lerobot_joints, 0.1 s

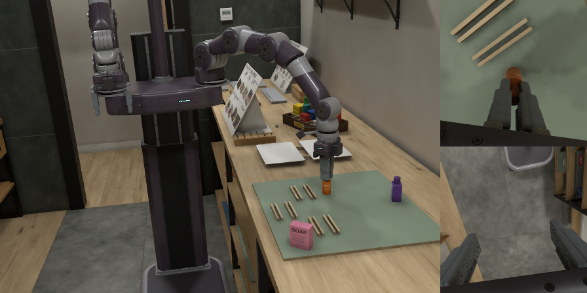R joints -5 -15 34 120 0 41 5, 307 -165 316, 0 0 -100, 0 100 0, 94. L joints 36 67 16 54 0 43 7, 479 496 75, 0 0 -100, -69 72 0, 13. Torso joints 866. Base. Camera 1823 11 705, -93 10 -34, 13 99 -7
{"right_j1.pos": -5.1, "right_j2.pos": -14.8, "right_j3.pos": 33.6, "right_j4.pos": 120.3, "right_j5.pos": 0.0, "right_j6.pos": 40.9, "right_j7.pos": 5.1, "right_grip.pos": 100, "left_j1.pos": 36.3, "left_j2.pos": 67.4, "left_j3.pos": 15.7, "left_j4.pos": 54.1, "left_j5.pos": 0.4, "left_j6.pos": 42.7, "left_j7.pos": 7.0, "left_grip.pos": 14, "t1.pos": 866.0, "forward.pos": 0.0, "left.pos": 0.0, "turn_left.pos": 0.0}

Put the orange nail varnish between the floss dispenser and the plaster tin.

{"right_j1.pos": -5.1, "right_j2.pos": -14.8, "right_j3.pos": 33.6, "right_j4.pos": 120.3, "right_j5.pos": 0.0, "right_j6.pos": 40.8, "right_j7.pos": 5.1, "right_grip.pos": 100, "left_j1.pos": 36.4, "left_j2.pos": 66.0, "left_j3.pos": 16.0, "left_j4.pos": 55.1, "left_j5.pos": 0.4, "left_j6.pos": 42.9, "left_j7.pos": 7.1, "left_grip.pos": 10, "t1.pos": 866.2, "forward.pos": -0.1, "left.pos": 0.0, "turn_left.pos": 0.0}
